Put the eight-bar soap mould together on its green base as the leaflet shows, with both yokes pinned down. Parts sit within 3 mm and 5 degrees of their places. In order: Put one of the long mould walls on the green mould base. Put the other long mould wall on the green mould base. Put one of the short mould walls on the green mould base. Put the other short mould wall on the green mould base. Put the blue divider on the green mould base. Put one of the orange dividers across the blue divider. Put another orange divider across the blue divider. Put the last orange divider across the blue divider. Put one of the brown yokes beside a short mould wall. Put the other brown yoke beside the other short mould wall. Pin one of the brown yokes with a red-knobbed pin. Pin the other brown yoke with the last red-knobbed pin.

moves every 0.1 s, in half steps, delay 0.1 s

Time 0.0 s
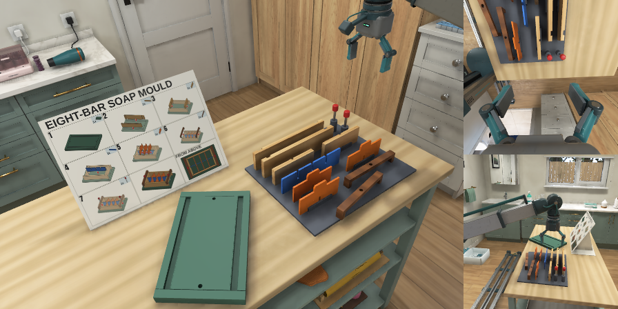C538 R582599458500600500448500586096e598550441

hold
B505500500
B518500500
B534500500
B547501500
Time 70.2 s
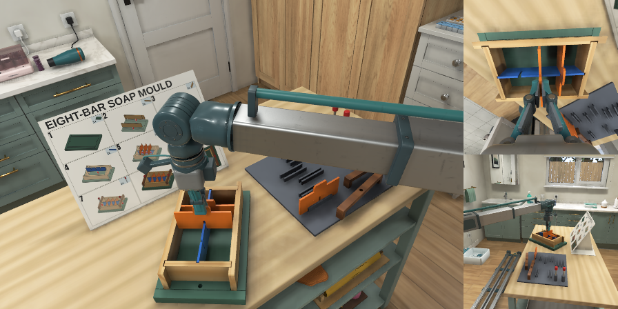C538 R471632372500600501508499600003e495577364

R500532500
R500532500
R500530500
R500524500
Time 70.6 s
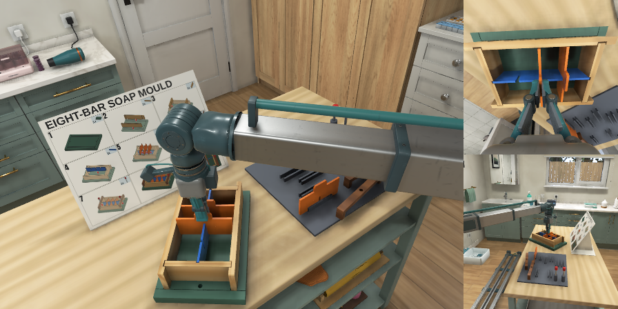C538 R471637372500600501508499600003e495581364

R500516500
R500510500
hold
hold
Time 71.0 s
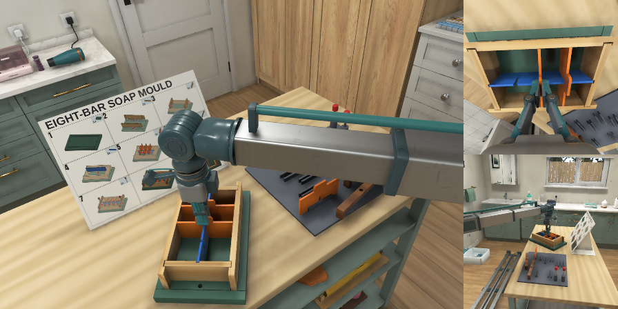C538 R471639372500600501508499600003e495583364

R500502500500500500510
R500502500500500500509
hold
hold
R500500500
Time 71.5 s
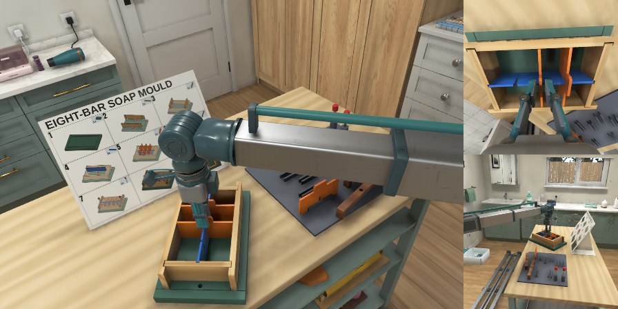C538 R471639372500600501508499600015e495583364

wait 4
R500476500
R507452501500498500500
R534430510500492500500
R567426523500484500504
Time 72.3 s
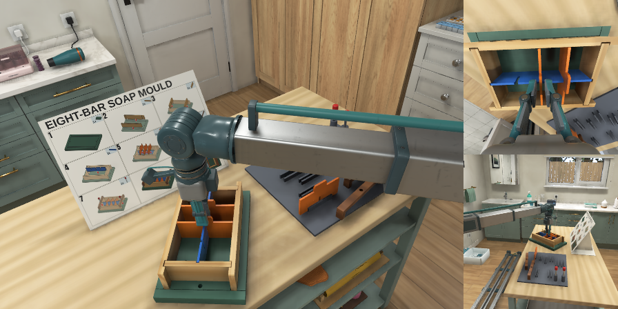C538 R472635372500600501507499600015e497578365

R597440534500476500500
R615458539500470500500
R625478541499468498500
R628488542499466498500
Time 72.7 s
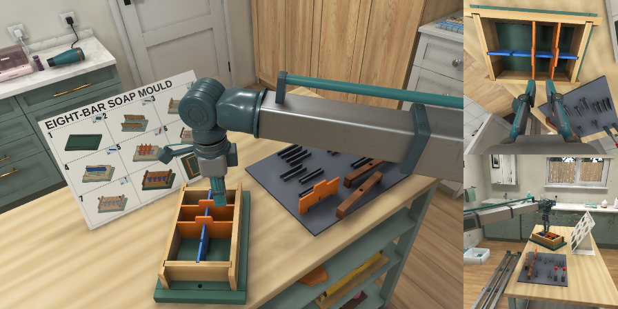C538 R488625377500600501494499600019e514571369

R629494543500466500500
R629498543500466500500
R629500543500466500500
R629504543499466498500
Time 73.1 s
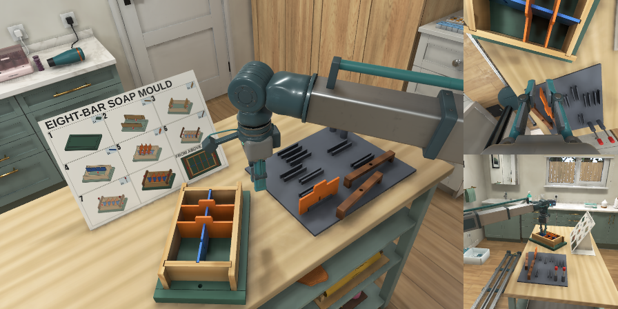C538 R509624384499600501474499597019e535570375

R629508543499466498500
R628512542499468498500
R614520537500470500500
R598530532500476500500
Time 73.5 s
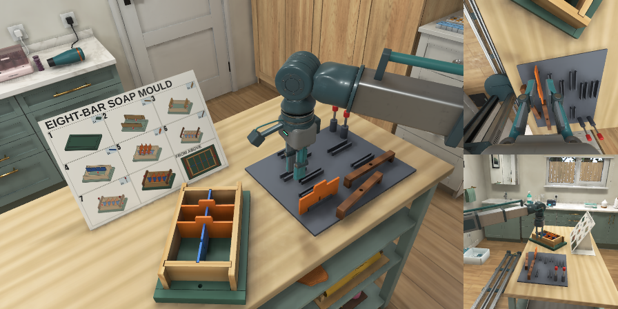C538 R530625392500600500456500590019e555572381

R564540522500484500500
R535542512
R513530505501496497500
hold
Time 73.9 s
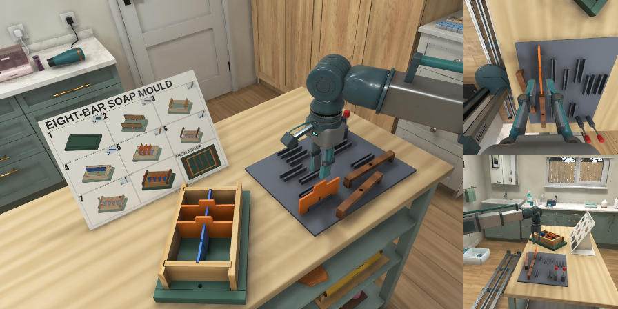C538 R541632395499600500448500585019e563578383

hold
R500502500500500500500
hold
R500500500
R500508500
R500524500
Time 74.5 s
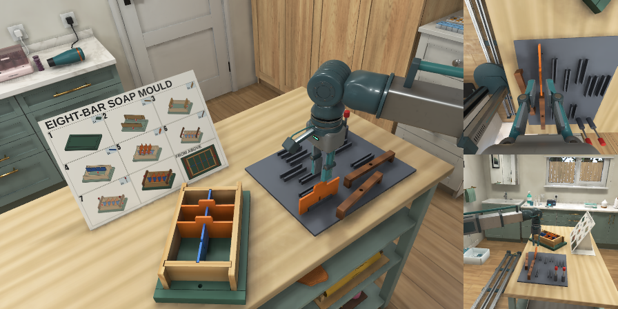C538 R541633395500600500447500585019e563578383

R500540500
R500546500
R500542500
R500532500
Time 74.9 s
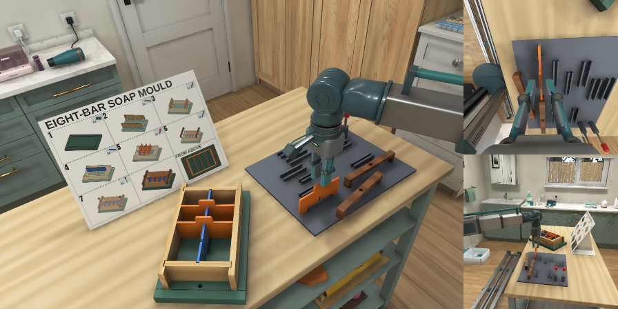C538 R541639395500600500447500585019e563584383

R500518500
hold
hold
R500502500500500500481
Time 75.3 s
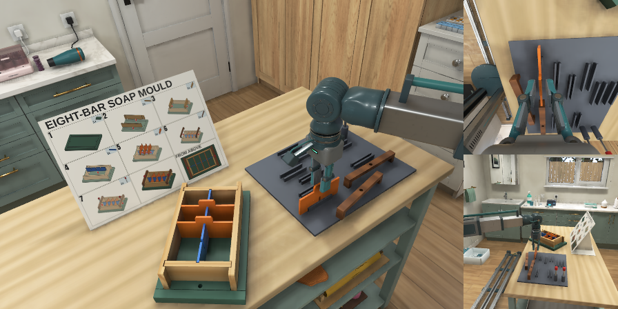C538 R541642395500600500447500585019e563586383

hold
hold
hold
hold
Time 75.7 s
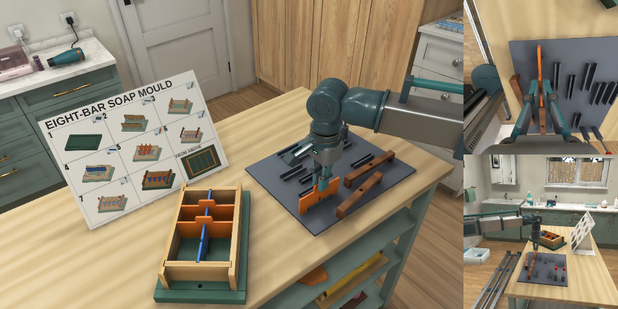C538 R541642395500600500447500585004e563586383

hold
hold
hold
R500474500
R500446500
